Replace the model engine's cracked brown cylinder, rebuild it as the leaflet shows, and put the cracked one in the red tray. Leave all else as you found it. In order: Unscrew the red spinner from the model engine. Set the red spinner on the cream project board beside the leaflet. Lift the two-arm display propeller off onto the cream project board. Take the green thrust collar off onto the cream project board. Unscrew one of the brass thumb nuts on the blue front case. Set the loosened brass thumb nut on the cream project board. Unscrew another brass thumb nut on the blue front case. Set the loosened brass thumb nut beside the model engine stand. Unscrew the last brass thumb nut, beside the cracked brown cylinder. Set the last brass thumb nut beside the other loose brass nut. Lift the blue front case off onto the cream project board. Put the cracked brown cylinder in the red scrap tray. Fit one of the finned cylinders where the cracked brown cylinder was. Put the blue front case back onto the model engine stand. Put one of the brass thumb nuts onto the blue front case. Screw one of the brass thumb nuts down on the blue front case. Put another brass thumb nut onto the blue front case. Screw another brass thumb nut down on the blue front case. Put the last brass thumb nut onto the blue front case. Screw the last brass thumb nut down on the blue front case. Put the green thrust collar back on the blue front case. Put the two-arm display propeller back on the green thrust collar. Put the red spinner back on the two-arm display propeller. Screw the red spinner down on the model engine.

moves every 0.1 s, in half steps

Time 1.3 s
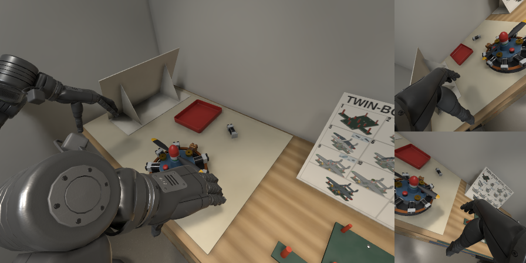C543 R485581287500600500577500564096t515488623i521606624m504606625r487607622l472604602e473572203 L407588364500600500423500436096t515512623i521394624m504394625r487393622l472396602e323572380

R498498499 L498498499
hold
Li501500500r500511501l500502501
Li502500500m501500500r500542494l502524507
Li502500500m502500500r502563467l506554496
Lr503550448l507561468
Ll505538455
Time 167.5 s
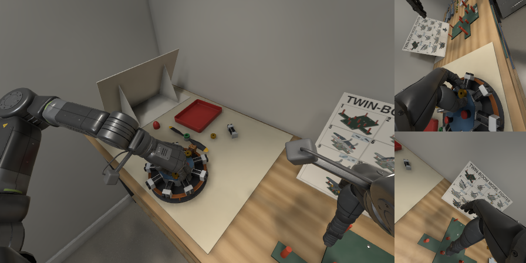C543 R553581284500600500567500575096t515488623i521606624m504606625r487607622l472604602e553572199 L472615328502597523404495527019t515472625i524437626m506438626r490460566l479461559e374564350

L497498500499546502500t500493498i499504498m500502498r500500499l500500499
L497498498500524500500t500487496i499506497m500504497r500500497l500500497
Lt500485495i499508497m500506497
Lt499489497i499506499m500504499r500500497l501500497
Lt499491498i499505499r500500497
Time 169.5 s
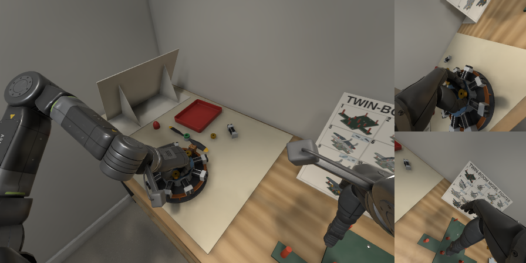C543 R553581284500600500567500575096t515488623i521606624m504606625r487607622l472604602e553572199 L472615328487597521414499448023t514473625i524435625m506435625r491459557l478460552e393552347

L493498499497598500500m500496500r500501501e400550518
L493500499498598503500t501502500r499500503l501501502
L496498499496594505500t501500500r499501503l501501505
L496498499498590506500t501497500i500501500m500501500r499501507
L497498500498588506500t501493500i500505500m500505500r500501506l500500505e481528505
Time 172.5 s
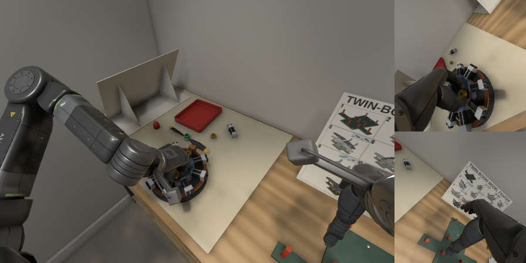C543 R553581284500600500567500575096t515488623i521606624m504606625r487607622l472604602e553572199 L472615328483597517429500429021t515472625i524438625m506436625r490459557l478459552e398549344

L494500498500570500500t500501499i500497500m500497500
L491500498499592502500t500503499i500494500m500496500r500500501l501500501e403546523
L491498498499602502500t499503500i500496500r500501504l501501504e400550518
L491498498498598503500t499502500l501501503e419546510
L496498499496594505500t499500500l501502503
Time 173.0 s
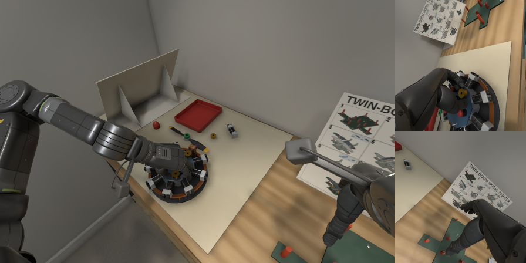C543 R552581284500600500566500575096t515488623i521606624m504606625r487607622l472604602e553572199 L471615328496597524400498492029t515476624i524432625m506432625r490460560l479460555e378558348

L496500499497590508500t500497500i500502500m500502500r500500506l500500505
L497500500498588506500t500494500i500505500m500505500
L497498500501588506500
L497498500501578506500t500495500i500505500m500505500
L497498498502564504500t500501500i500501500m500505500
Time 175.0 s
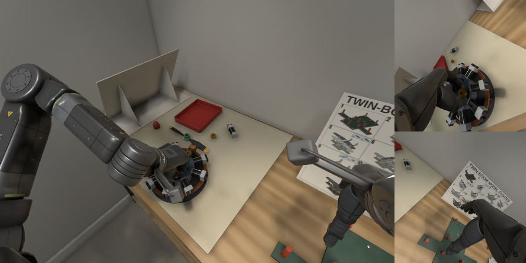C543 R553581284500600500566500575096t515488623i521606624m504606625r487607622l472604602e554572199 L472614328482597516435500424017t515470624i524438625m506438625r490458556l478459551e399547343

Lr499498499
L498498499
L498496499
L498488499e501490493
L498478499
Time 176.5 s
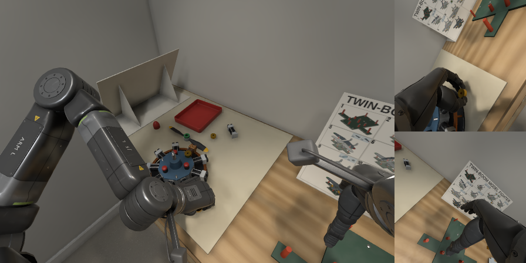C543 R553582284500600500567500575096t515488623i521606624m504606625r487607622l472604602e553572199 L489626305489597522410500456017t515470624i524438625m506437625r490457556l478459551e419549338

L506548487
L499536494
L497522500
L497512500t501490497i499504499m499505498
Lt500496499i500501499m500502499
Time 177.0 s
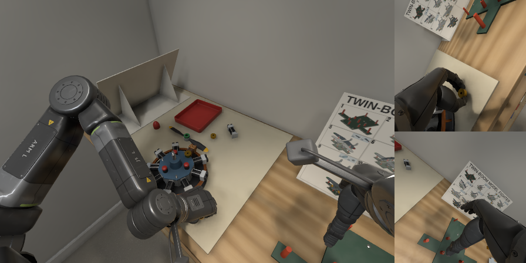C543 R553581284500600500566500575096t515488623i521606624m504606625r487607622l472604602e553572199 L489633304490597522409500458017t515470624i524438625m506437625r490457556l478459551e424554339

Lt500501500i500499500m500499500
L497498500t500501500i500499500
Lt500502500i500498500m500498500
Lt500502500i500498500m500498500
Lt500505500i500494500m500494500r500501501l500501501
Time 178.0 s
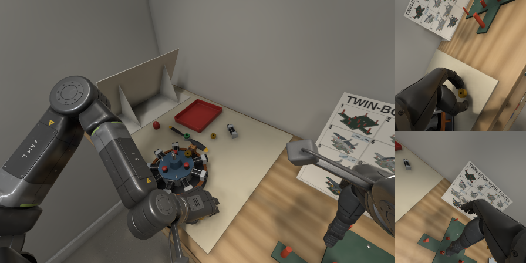C543 R553581284500600500567500575096t515488623i521606624m504606625r487607622l472604602e553572199 L489633304490597522409500458039t515480624i524426625m506426625r490459563l479461556e424554339

Lr500501503
Lr500500502l500500502
Lr500500501
Ll501500502
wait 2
L498488499
L497474500
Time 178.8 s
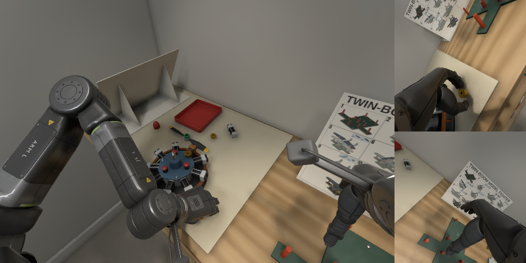C543 R553581284500600500567500575096t515488623i521606624m504606625r487607622l472604602e553572199 L489632304490597522409500458040t515480624i524426625m506426625r490460566l479461559e424554339

L497452500500502500500
L496434502500504500500t500498500i500502500m500503500
L496420512500510500500t500497500i500501500m500501500e453462498
L491416524499516502500t501493499i499503500m500503499r500500498l500500499
L489420540499528502500t500500501i499500500m500501500r500501500l500500501
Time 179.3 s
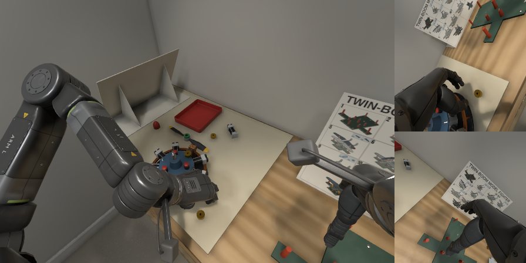C543 R553581284500600500566500575096t515488623i521606624m504606625r487607622l472604602e553572199 L489615307491597522406499466033t515476624i523428625m506428625r490460565l479461559e414546339

L485426554498540503500t500496500i500502500m500503500r500500499l500500499
L482438565498550503500t500501500m500501500r500500501l500500501
L481450572498554503500
L482466575499558504500t500502500m500499500
L482476575501558506500
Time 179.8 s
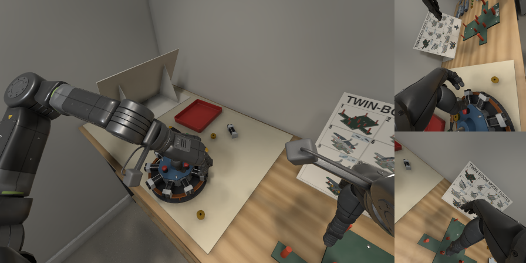C543 R553581284500600500567500575096t515488623i521606624m504606625r487607622l472604602e553572199 L485602324498597523401495510032t515477624i524430625m506429625r490460566l478461560e391553347

L482486578501560506500
L481494576501560506500e469546516
L481506576501560506500e482542514
L481514572502558504500
L484528562502550504500
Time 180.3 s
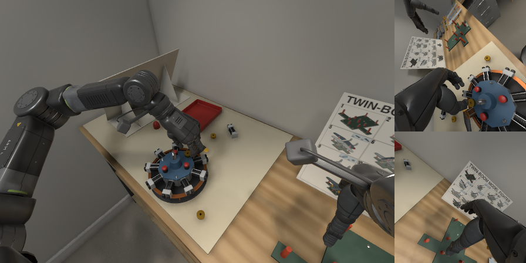C543 R553581284500600500567500575096t515488623i521606624m504606625r487607622l472604602e554572199 L481603344505597522418492557033t515477624i524430625m506429625r490460566l478461560e384565351

L488534547503538502500
L493532528502524501500
L496524512
L496512502502504501500
L498504499
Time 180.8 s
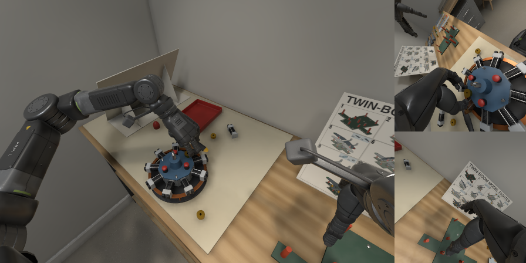C543 R553581284500600500566500575096t515488623i521606624m504606625r487607622l472604602e553572199 L480609349507597522428490568033t515477624i524430625m506429625r490460566l478461560e385571353

hold
hold
hold
L498504496
L498512496
L498522499
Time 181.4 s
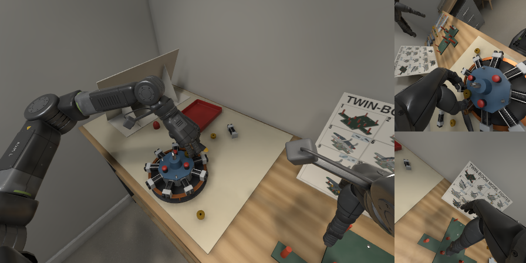C543 R553581284500600500567500575096t515488623i521606624m504606625r487607622l472604602e553572199 L480611349507597522428490568033t515477624i524430625m506429625r490460566l478461560e385571353

L500524500
L498520499
L497512498t500498500i500502500m500502500
L498504499t500496500i500504500m500504500
Lt500496500m500504500
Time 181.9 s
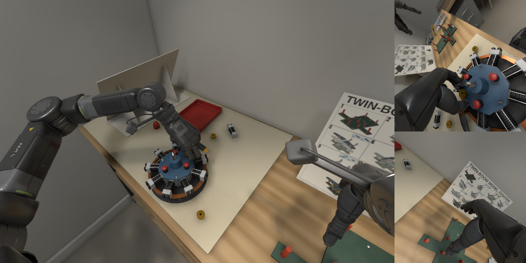C543 R553581284500600500567500575096t515488623i521606624m504606625r487607622l472604602e553572199 L480615349507597522428490568031t515476624i524431625m506430625r490460566l478461560e385574353

Lt500496500i500504500m500504500
Lt500497500i500504500m500504500
Lt500501500i500504500m500504500
Li500504500m500504500
Li500504500m500504500
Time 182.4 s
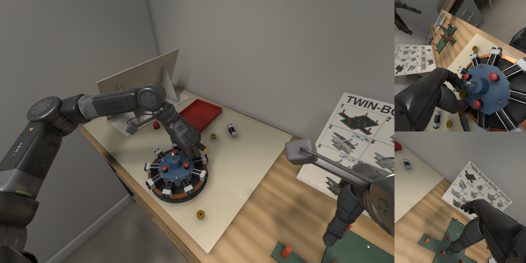C543 R553581284500600500566500575096t515488623i521606624m504606625r487607622l472604602e553572199 L480615349507597522428490568022t515473624i524437625m506437625r490460566l478461560e385574353

Li500499500m500504500
Lm500502500
Lt500491499i499504499m500503499r500500499l500500499
Lt501485496i499509498m500506497r500500497l501500497
L498498499500496500500t501490498i499506499m500504498
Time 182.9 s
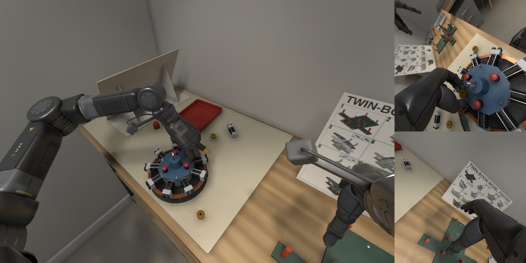C543 R553581284500600500567500575096t515488623i521606624m504606625r487607622l472604602e553572199 L480615349507597522428490568018t515472624i524439625m506439625r490460565l479461559e385574353

L498498499500478500500t501489497i499506498m499505497r500500497l501499497e490488497
L498498499501456498500t501487496i499507498m499506497r500500497l501500497
L501498498501430498500t501486496m499507497r500500497l501500498
L501500498500412500500r500500497l500500498e493464492
L503498500500404500500t502485496i498508497m500508497r500500497l500500498
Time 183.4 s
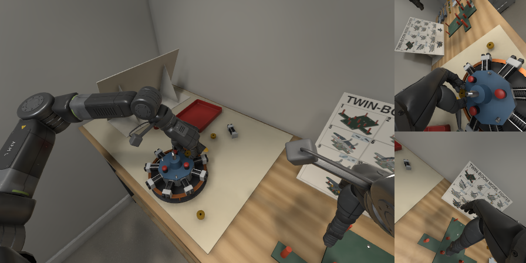C543 R552581284500600500567500575096t515488623i521606624m504606625r487607622l472604602e553572199 L480615349497597523405490531017t514471624i524439625m506439625r490460560l479461555e382568352

L503498500500398500500l500500498
L502500501500394500500t503482495i498509497m500510496r500499498l500499498e544452486
L502498501500390500500t503484495i499508497m500509496
L500498503500388500500t504482495i499509497m500510496r500499499l500499499
L500498503500386500500t504480493i498510496m499511495r500499499l500499499e582464480
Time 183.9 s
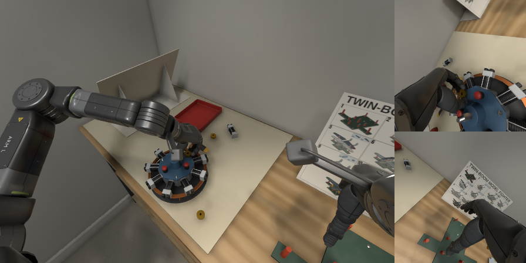C543 R553581284500600500567500575096t515488623i521606624m504606625r487607622l472604602e554572199 L480615349480597511419490443017t514471624i524440625m507439625r490459558l479459552e393557349

L499498502503388500500
L499498502506388499500r499499499l500499499e588474473
L499500502507388501500t502482495i499509497m500510496r499499499
L499498502509388502500i499510497
L497498500509390505500t502481494r500498499e588488460
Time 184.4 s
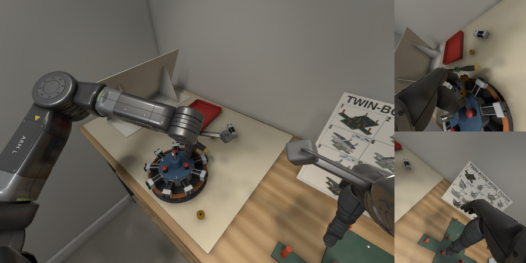C543 R553581284500600500567500575096t515488623i521606624m504606625r487607622l472604602e553572199 L480615350478597494502494400016t515471624i524440625m506439625r490458556l478458551e414552342

L497500500508388506500m500511495e587484451
L497498500506390505500t504481494e580492454
L496498502505392504500t503484495i498508497m499510495
L496498502500406503500t501493498i499504499m499505498e548526484
L496498499499430502500t500501500i500500499m499500500e533516488
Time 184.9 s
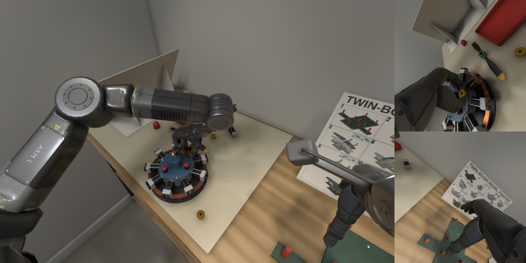C543 R553581284500600500567500575096t515488623i521606624m504606625r487607622l472604602e553572199 L480615350486597480582500442017t514470624i524439625m506438625r490457556l478458551e431553334

L497498498500476500500t500502500i500499500m500499500
L498498496501524498500t501502500i500498500m500499500
L500498497500566497500t500503500i500498500m500499499
L500498497498596496500t500504500i500497500m500497499e463466504
L500500497497610495500t500502500
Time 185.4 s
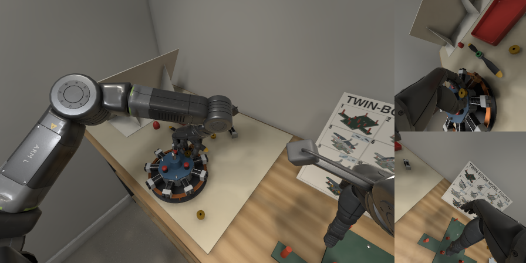C543 R553581284500600500567500575096t515488623i521606624m504606625r487607622l472604602e553572199 L480615349483597484565499424024t514474624i525435625m506435625r490457556l478458551e429549333

L500498497494610495500e432470518
L500498497491608495500i500498500m500498500r500502503l500501501
L498498496491610495500i499498500r500501503l501502505e415490530
L497498498490610497500r500502507l500501504
L497496495491610498500t501500501r500501504l501502504
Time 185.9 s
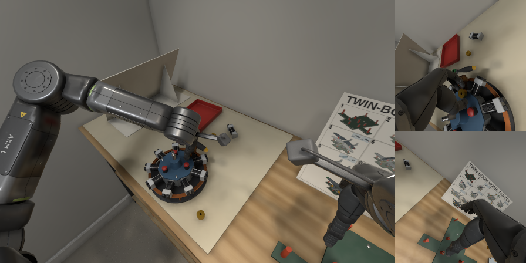C543 R553581284500600500566500575096t515488623i521606624m504606625r487607622l472604602e553572199 L481615349477597498473491404028t514475624i524432625m506432625r490458560l478460554e409544340

L497498495496610499500l501501505e413526533
L497500495498610499500r500500502
L495498496500612500500l500500502e418538527
L492498497500610500500r500500502l500500501
L492498497500604500500r500500502
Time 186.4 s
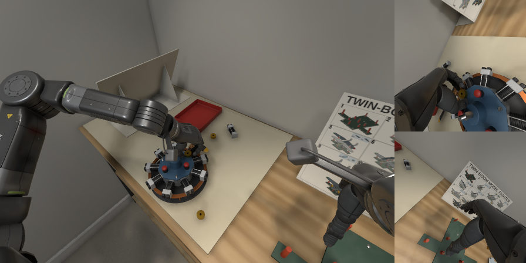C543 R553581284500600500566500575096t515488623i521606624m504606625r487607622l472604602e553572199 L480615349483597517406490468028t515475625i524432625m506432625r490459564l479461559e388553347

L494500498498598499500
L496500499498596499500t500494500i500504500m500504500r500501502
Re500500500 L494500501500596500500e491578524
L494498501500592500500t500495500i500504500m500504500
L494500501500576500500t500500499i500505500m500504500
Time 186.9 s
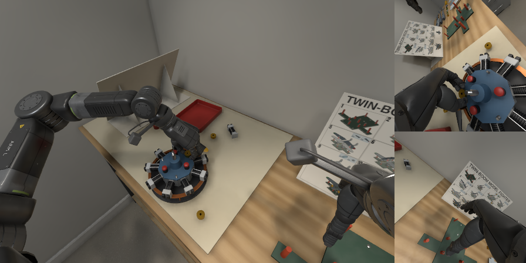C543 R553582284500600500567500575096t515488623i521606624m504606625r487607622l472604602e553572199 L480616349501597523413490549021t516471625i524436625m506435625r490460566l479461559e382569352

L498496499500552500500m500504500
L500498497500526500500i500500499m500504500
Li500499500m500505500
Lt500491498i499504499m500502499r500500499
Lt501484496i499509498m500504497r500500497l500500497
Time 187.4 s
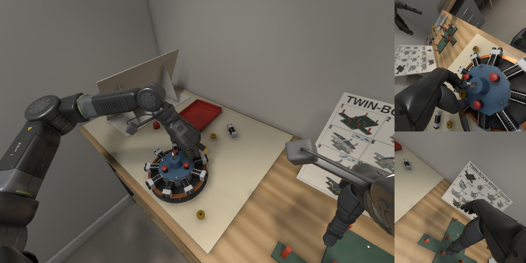C543 R553581284500600500567500575096t515488623i521606624m504606625r487607622l472604602e553572199 L480615349508597522427490568020t516473624i524437625m506440626r490460566l479461559e384572353

L498498499500498500500t500489498i499506499m500502498l501500497
L498498499500480500500t501489498m500503499r500500497
L498498499502458501500t501488497i499506498m500504498r500500497l501499497
L501498498502432501500r500500497
L503498500500414500500t502489497r500500497l500500498e496460489
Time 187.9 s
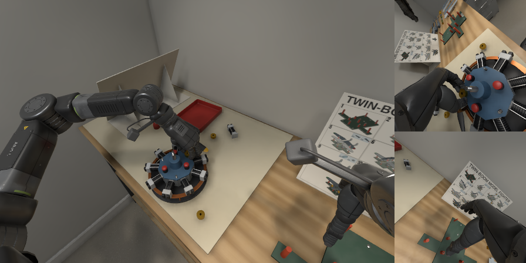C543 R553581284500600500567500575096t515488623i521606624m504606625r487607622l472604602e553572199 L480615349501597523412489546018t515471624i524438625m506439625r490460561l479460555e383570352

L503498500500404500500r500500497l500500498
L503498500500400500500
L503498500500394500500
L503498500500390500500t503487497i499507498m499506498r500499498l500499498e557456486
L502498501500388500500t503486496i499508498
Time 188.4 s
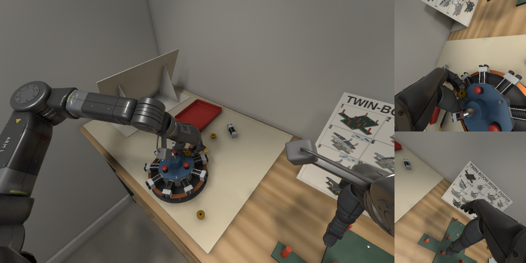C543 R553581284500600500567500575096t515488623i521606624m504606625r487607622l472604602e553572199 L480615349482597515408489461018t515471624i524438625m506439625r490460558l479460552e389559349

L500498503500388500500e580456476
L500498503503386500500r499499499l500499499
L500498503504386501500r499498499
L499498502507386501500e595486470
L499498502509388502500
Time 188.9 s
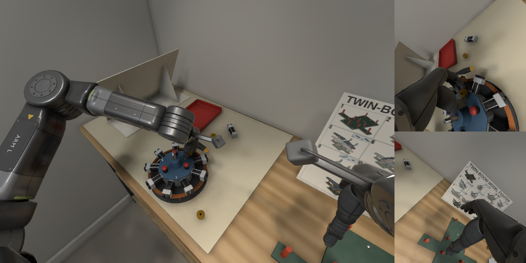C543 R553581284500600500567500575096t515488623i521606624m504606625r487607622l472604602e553572199 L480615349478597496481492402017t515471624i524439625m506439625r490458556l478458551e410551343

L499498502509390505500e590496464
L497500500508388506500e587494457
L497498500505388507500
L496498502503388505500t504487497i498506498r500499500e564526477
L496498502500402503500t502495499i499503499m500503499e548522482
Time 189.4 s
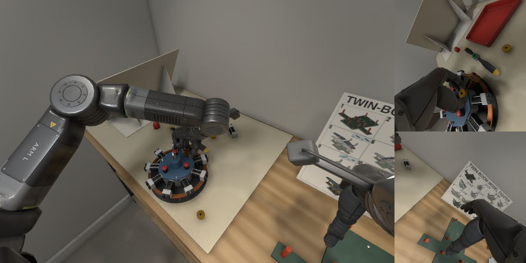C543 R553581284500600500567500575096t515488623i521606624m504606625r487607622l472604602e553572199 L480615350483597483570500429017t514471624i524439625m506438625r490458556l478458551e429552335

L497498500499426502500t500501500i501500500m500501500r500501500e533508480
L497498498497470500500t500502500i501499500m500499500r500501500
L498500496497518500500t499503500i500498500m500499499e499488492
L499498494498562499500t500503500i500497500m500499499
L501498496498592496500t500504500i500496500m500497499
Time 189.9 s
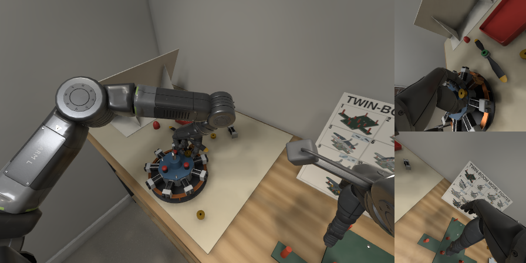C543 R553582284500600500567500575096t515488623i521606624m504606625r487607622l472604602e553571199 L480615350485597481578500438022t514474624i525437626m506436625r490458556l478458550e431550333

L501498496497606495500t500501500i500496500e446464511
L500498497495610493500m500498500
L497496498492610494500i500499500
L497498498491610495500i499498500m500499500r500502502l500500503e414492531
L497498498491610498500i499499500r500501506l500501503
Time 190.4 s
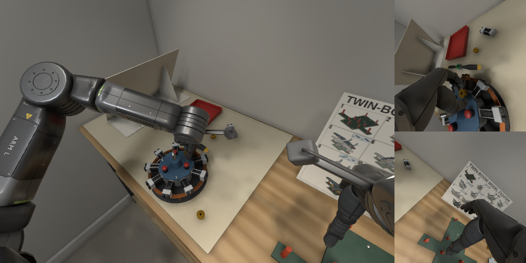C543 R553581284500600500567500575096t515488623i521606624m504606625r487607622l472604602e553571199 L480615349477597495495493400027t515475624i524433626m506433625r490459557l478458551e414544338

L498498496493610499500r500500505l501502506e414512531
L497496495494610501500r500500503l500501503
L495498493497612500500r500500502l501502503
L494498495498610499500r500500502l501501503e419540528
L494500498498608499500m501499501r500500502e425544525
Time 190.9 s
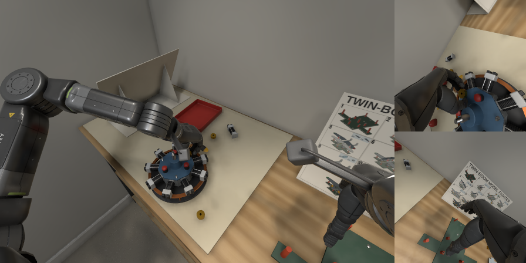C543 R553581284500600500567500575096t515488623i521606624m504606625r487607622l472604602e553572199 L480615349480597513415489449028t515475624i524432626m506432625r490459563l479461557e392551346

L494500498498604499500r500500502
L494500498500600500500r500500502l500500501
L496498499500596500500t500496500i500506500m500505500r500500502
Re500500500 L496498499500598500500m500506500e490580525
L494500501500594500500t500496501i500506500m500506500
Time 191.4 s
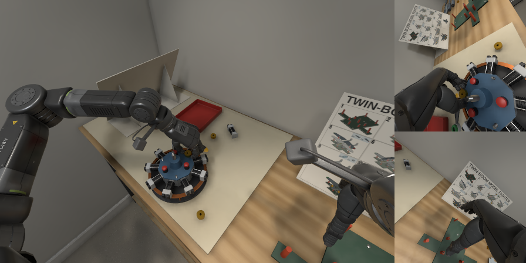C543 R553581284500600500566500575096t515488623i521606624m504606625r487607622l472604602e553571199 L480615349497597523406489533022t515473624i524436626m507435626r490460566l479461559e382565351

L494502501498578499500t500501500i500506500m500506500
L496496499500548500500t500499499i500502499m500502499
L497498498500502500500t500493498i499504498m500503498r500500499
L500498497502458501500t501486497i499506498m499504498r500500497l500500498
L501498498500424500500t501488497l501500497
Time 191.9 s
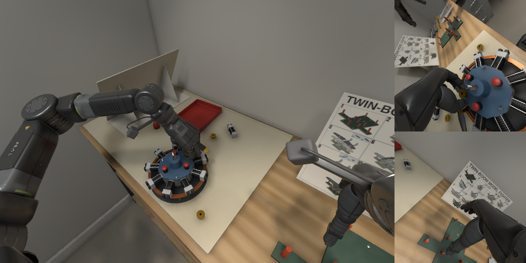C543 R553581284500600500567500575096t515488623i521606624m504606625r487607622l472604602e553571199 L480615349503597523416490554018t514472624i524438625m506438625r490459565l479461559e383571352

L501498498500408500500t502490498r500500497
L503498500500400500500t502489497m500505498r500500497l501499497e513450487
L503498500500400500500t503488497i498507498r500500497
L503498500500394500500t503486496i498508497m500506497r500500497l500500498
L502498501500390500500r500500497l500500498
